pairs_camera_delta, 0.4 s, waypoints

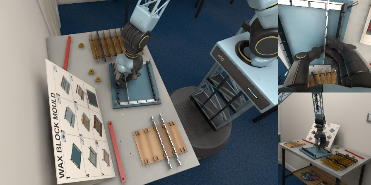R -66 -69 918, -20 51 84, -96 6 -26, 0, tips 0 -12 175, 30 9 178, 0 9 178, -30 8 178. Camera 1610, 11 -50 -86

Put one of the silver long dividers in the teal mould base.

position x=+0 y=+1 z=+3 rotation rx=+0.1 ry=-0.1 rz=+0.1 thumb thumb_x=+0 thumb_y=+21 thumb_z=-10 index index_x=+0 index_y=-10 index_z=-4 middle middle_x=+0 middle_y=-12 middle_z=-5 ring ring_x=+0 ring_y=-11 ring_z=-5
